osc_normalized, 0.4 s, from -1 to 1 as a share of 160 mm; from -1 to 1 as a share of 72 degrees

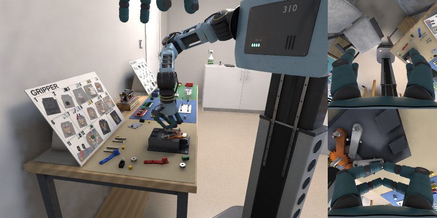R 302 -291 48, -11 -9 -99, 35 -94 5, 0, tips 19 -8 109, 19 9 109, -19 6 108, -19 -7 108. L 563 87 448, 0 0 -100, 0 -100 0, 112, tips 19 66 131, 19 -66 131, -19 -66 131, -19 66 131. Base. Camera 695 350 401, -47 -82 -33, -87 50 0

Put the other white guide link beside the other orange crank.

[0.002, -0.002, 0.086, 0.000, 0.000, 0.000, 1.00, 0.000, 0.000, 0.000, 0.000, 0.000, 0.000, 0.000, 0.000, 0.000, 0.000, 0.000, 0.000, 0.002, 0.000, -0.001, 0.000, 0.000, 0.000, -1.00, 0.000, 0.000, 0.000, 0.000, 0.000, 0.000, 0.000, 0.000, 0.000, 0.000, 0.000, 0.000, 0.000, 0.000, 0.000]
